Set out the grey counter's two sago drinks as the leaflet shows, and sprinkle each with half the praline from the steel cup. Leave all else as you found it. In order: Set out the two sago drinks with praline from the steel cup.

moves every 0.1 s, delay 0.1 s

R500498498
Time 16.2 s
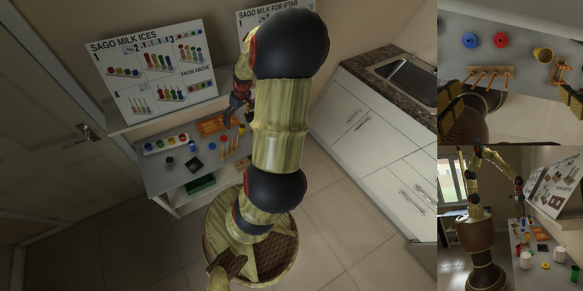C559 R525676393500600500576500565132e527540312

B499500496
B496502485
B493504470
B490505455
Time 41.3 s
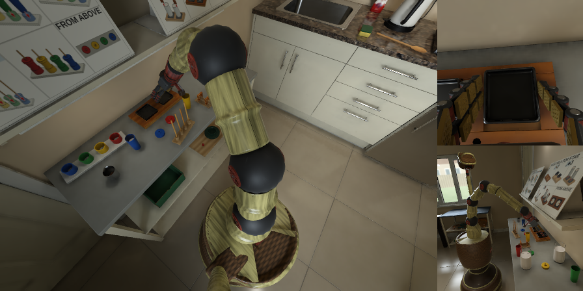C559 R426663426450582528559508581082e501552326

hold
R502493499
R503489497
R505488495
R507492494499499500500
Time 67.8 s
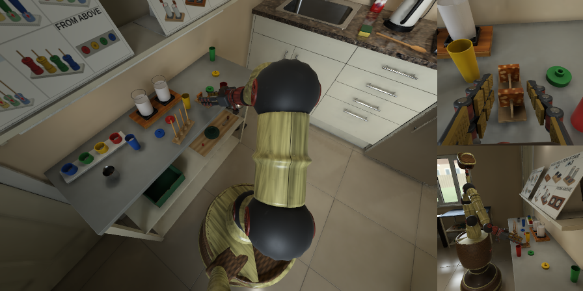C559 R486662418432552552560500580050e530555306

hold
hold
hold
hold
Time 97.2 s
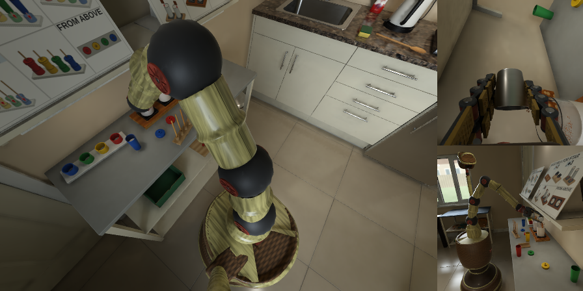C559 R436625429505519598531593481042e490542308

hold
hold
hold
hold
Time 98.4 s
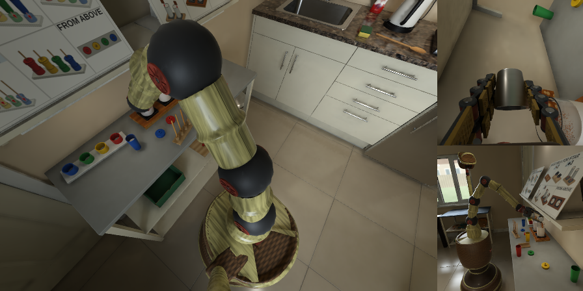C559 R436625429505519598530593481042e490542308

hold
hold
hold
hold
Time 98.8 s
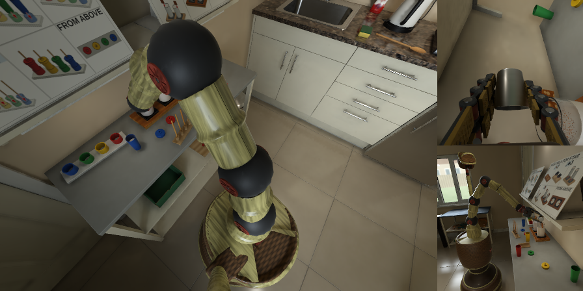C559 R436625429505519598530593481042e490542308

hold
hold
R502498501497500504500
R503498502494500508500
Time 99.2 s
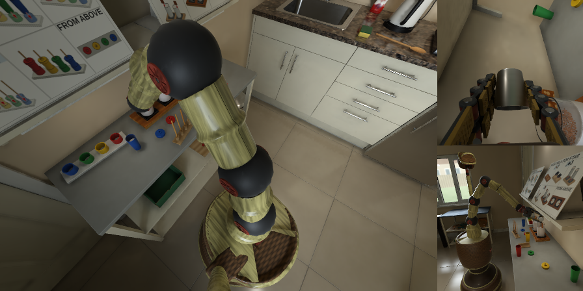C559 R436626429505519598530593480042e490542308

R504497502491500511500
R504498502490500513500
R504497502489500513500
R504496502489500513500
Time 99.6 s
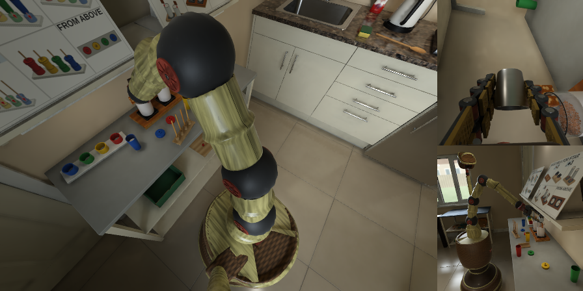C559 R436625430501532595514594468042e495539306

R504496501490500512500
R505498499492500510500
R510501491
R514503480
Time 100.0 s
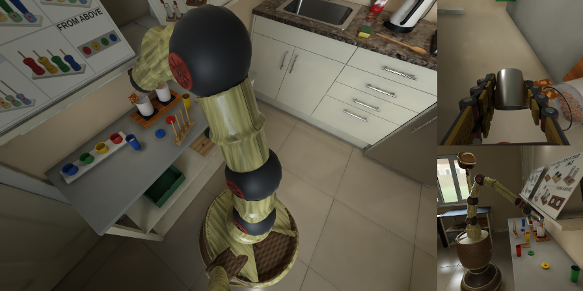C559 R438625430497542590500591458042e500537303

R509506468500499499500
R495510462502500497500
R477510464503501496500
R465506469502501496500
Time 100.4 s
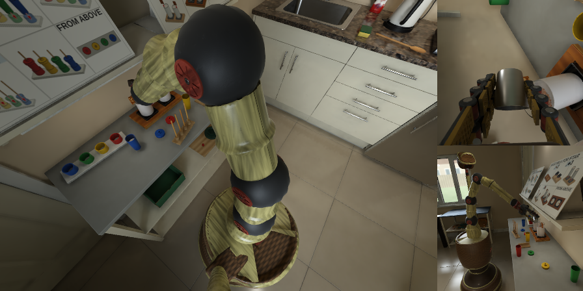C559 R438629416496542591501591458042e502535298

R461500475502500497500
R464495480502499498500
R473493487
R483492492501500499500
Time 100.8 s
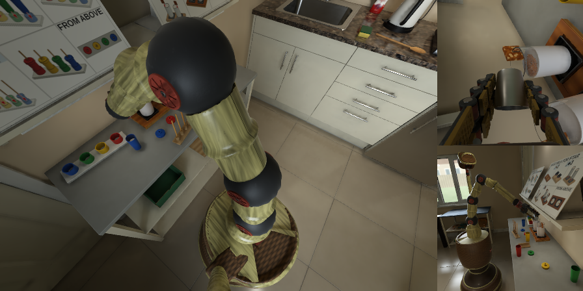C559 R424629407498540592505592460042e494537296

R493494496
R499497499
hold
hold
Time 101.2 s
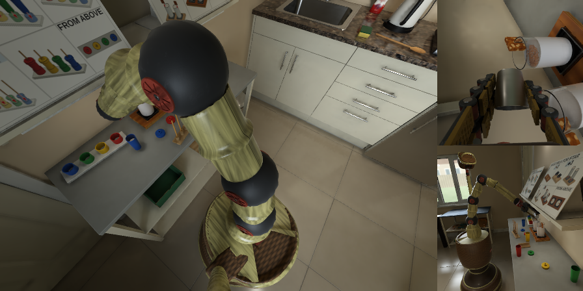C559 R419627405498539592506592461042e492537296

hold
hold
hold
hold
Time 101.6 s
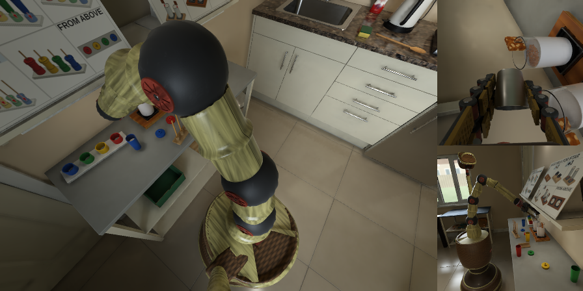C559 R419627405498539592506592461042e492537296

hold
R501499499503500497500
R500499498506500493500
R499500497508500490500
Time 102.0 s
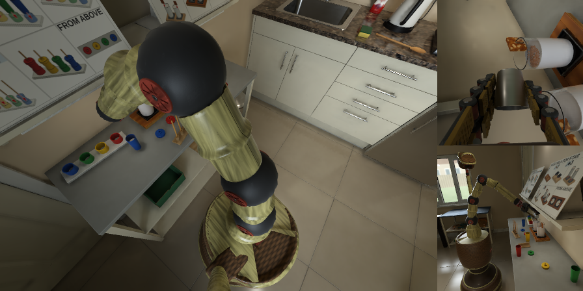C559 R419627405499538593508592463042e491538296

R499499498509500489500
R500500498509500490500
R499500498508500491500
R499499498506500492500
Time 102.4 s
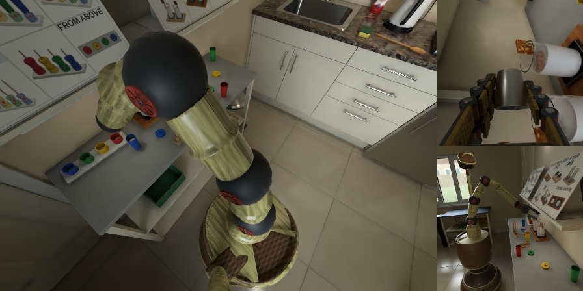C559 R418628404504524597524594475042e485541298

R500498499505500494500
R500497499505500495500
R501497499505500494500
R500498499505500494500
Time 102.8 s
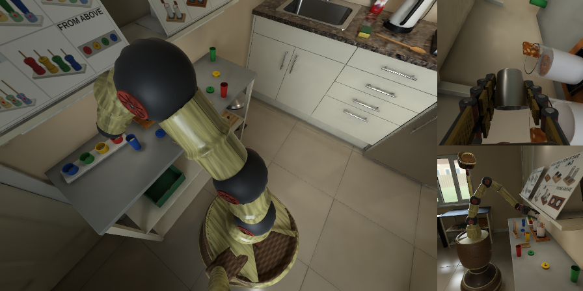C559 R417628403506516598533593483042e481543299

R500498499505500494500
R500498498505500494500
R500497498505500495500
R500498499505500495500
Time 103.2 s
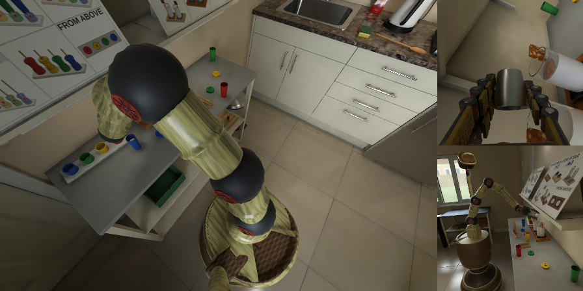C559 R417628403507510599540591489042e478546300

R500498499505500494500
R500498499505500494500
R500497498505500494500
R500498498505500493500
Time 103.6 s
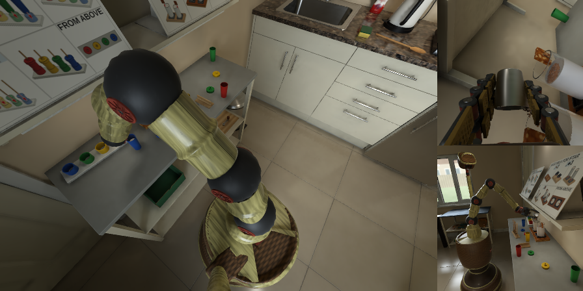C559 R416627402507501600549587496042e474548301

R500498498506500493500
R500498499506500493500
R499498499506500493500
R500498499504500496500
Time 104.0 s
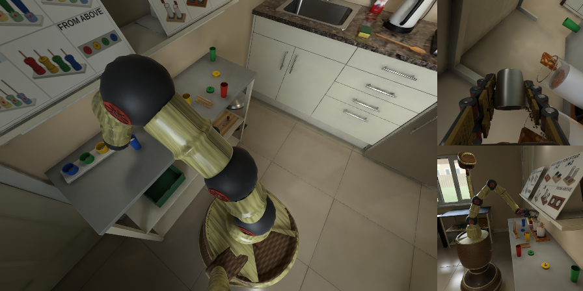C559 R416627402507492599558581503042e471551302

hold
hold
hold
hold
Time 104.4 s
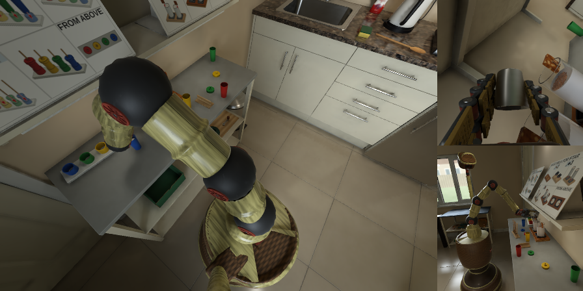C559 R415627402506489599560580505042e470552303

R503499501497501504500
R504499502493501508500
R505498502491500512500
R506499502489500514500
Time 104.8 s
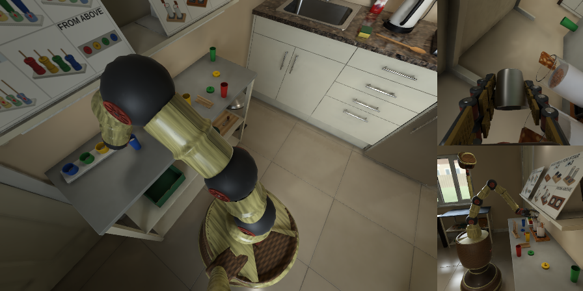C559 R416627402508494600556583501042e471551302

R506499503488500514500
R505500501489500514500
R503499493492502514500
R501498483496504513500
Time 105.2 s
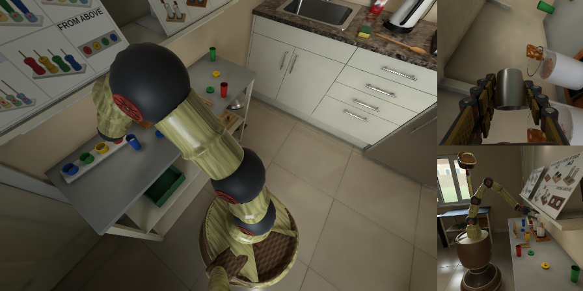C559 R418628403507513599535593485042e478545299

R500497472498506514500
R499500464498507516500
R498502460498508517500
R497504459499508517500
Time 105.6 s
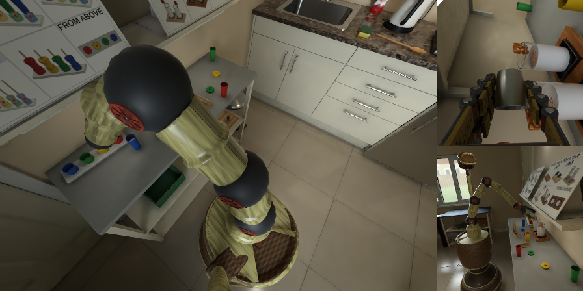C559 R417628390512519597512597479042e480543294

R496506459499509517500
R495508459498509516500
R494510459498508516500
R493511460499508517500
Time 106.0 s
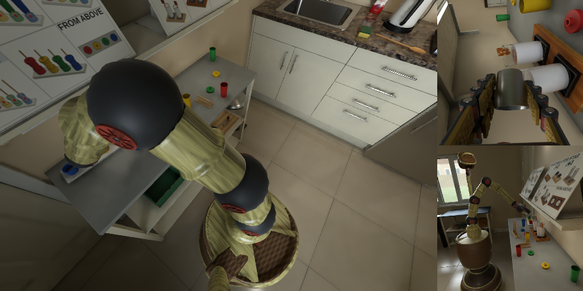C559 R414632372518525595485596478042e478543287

R493511462499508517500
R492511463498508517500
R493511465498508517500
R492511467498509517500
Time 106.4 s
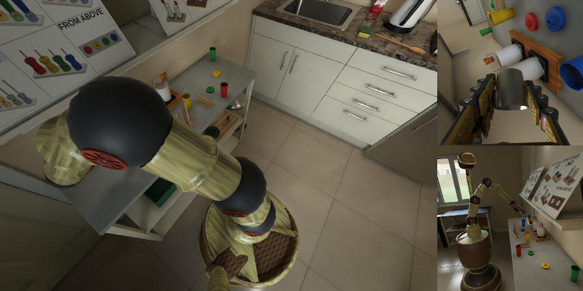C559 R411637356522532592459589479042e474545281

R492512469498509517500
R492512470499508517500
R492512471499508517500
R492511473498508517500
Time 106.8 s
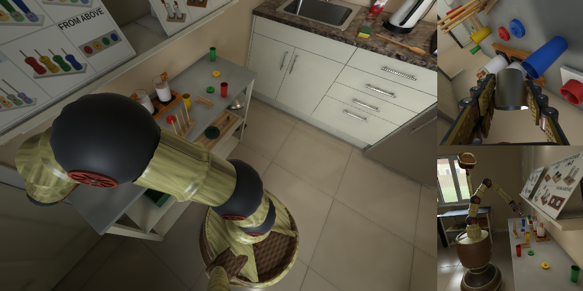C559 R407643342524539589435575484042e471546277

R492511475498508517500
R492511477498508517500
R492511478498508517500
R492511479498508517500
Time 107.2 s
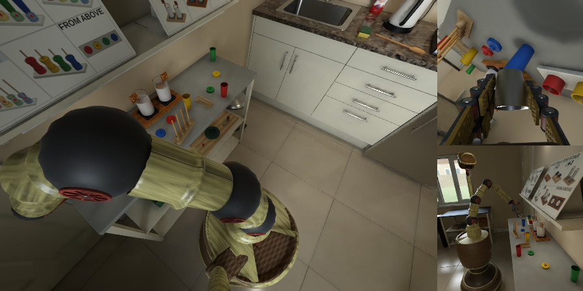C559 R403648332524548585417556492042e468548273

R492511480498508517500
R492510481498508517500
R493510482498508517500
R493510483498508517500
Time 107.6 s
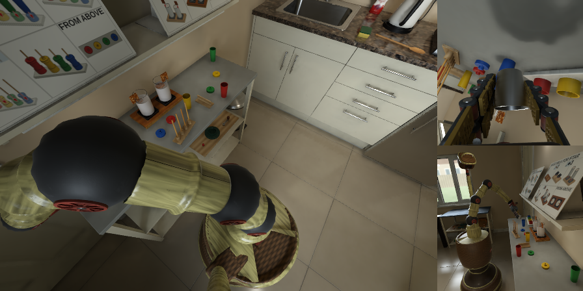C559 R399654323521555581406533502042e467549271

R493511485499508517500
R493513486498508517500
R494516488498507515500
R495517491498505512500
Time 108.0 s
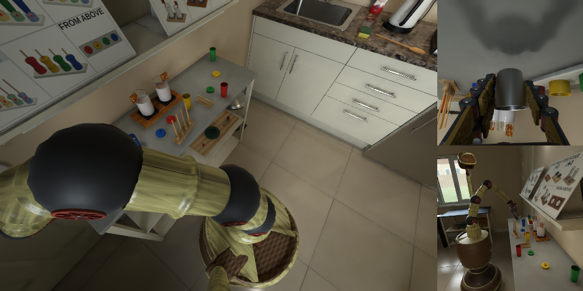C559 R395660317516561577401509513042e466550269

R498516495499503507500
R500511498500501503500
R501508500
R502505500
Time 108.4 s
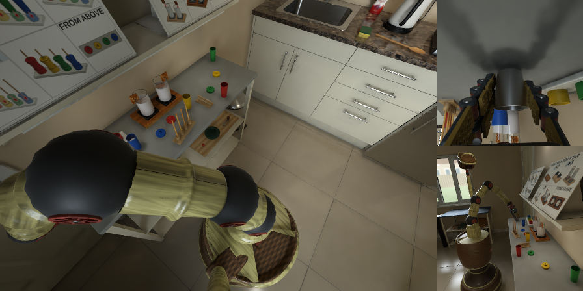C559 R394666315513563576402500517042e464552268

hold
R501499500
hold
hold
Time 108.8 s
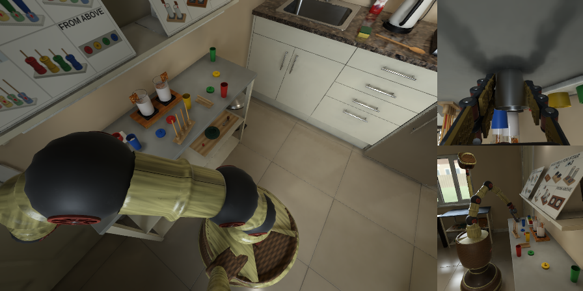C559 R394668315513563576401500517042e463553268

R501499500500500500518
hold
hold
hold
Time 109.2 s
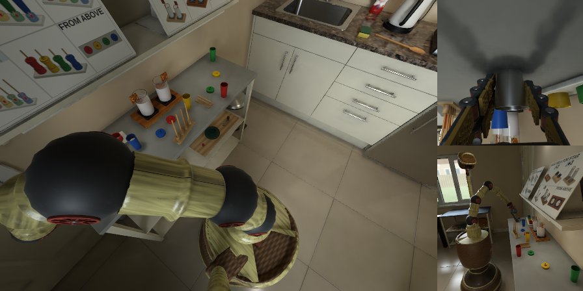C559 R394668315513563576401500517042e463553268

hold
hold
hold
hold
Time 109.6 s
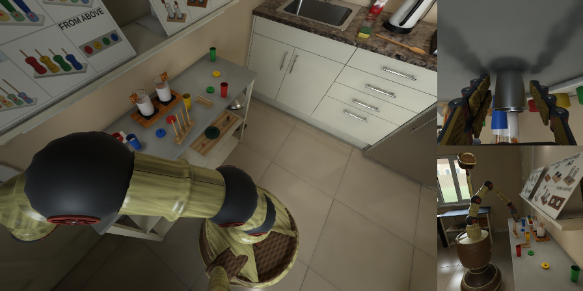C559 R394668315513563576401500517060e463553268

R501494498
R500488496
R499479492
R499471489
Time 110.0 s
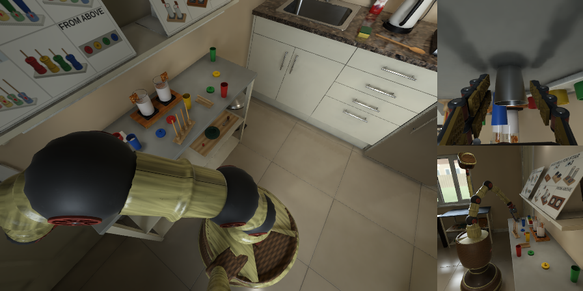C559 R394665314513563576401500517060e464552268

R500465487500500500508
R500462487
R501461488500501500523
R501461489
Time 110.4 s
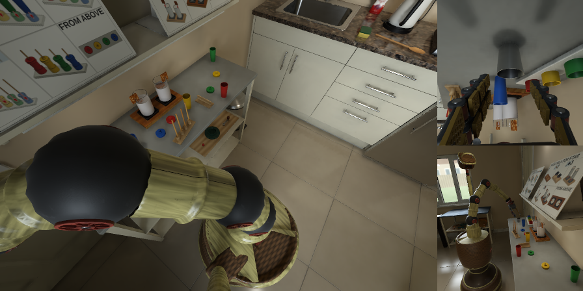C559 R393650308513563576401500517060e470548266

R501462489500500500533
R502464489
R502468491500500500523
R502476494
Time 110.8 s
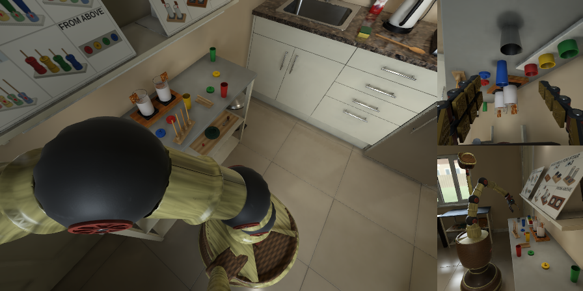C559 R393635304513564576401500517090e476543265

R501485497
hold
hold
hold
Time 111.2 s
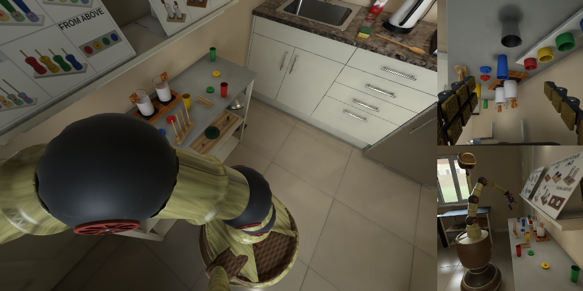C559 R393630302513564576401500517100e479542265

hold
R502498500
hold
hold
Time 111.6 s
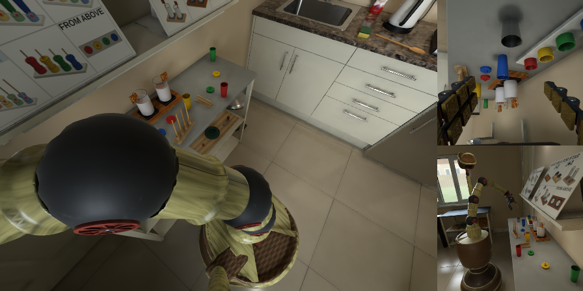C559 R393630303513564576401500517100e478542265

hold
hold
hold
hold
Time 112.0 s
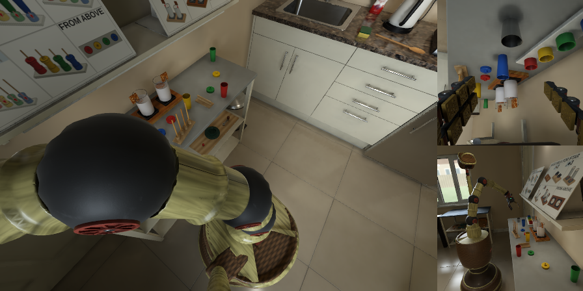C559 R393630303513564576401500517100e479542265

hold
hold
hold
hold
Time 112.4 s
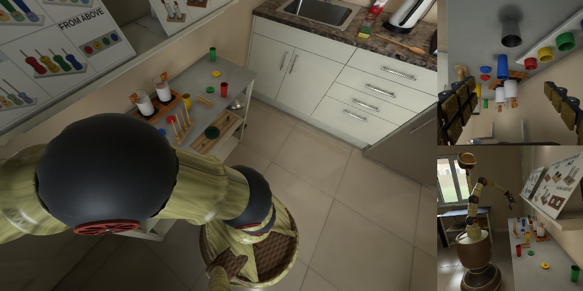C559 R393630303513564576401500517100e479542265

hold
hold
hold
hold
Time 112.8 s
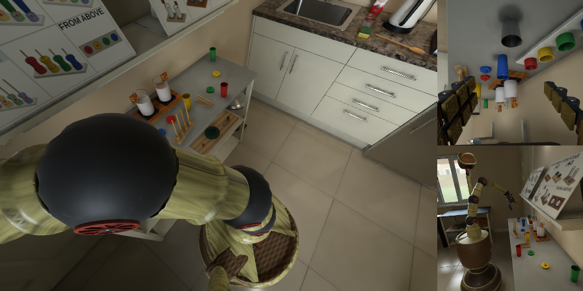C559 R393630303513564576401500517100e479542265

done
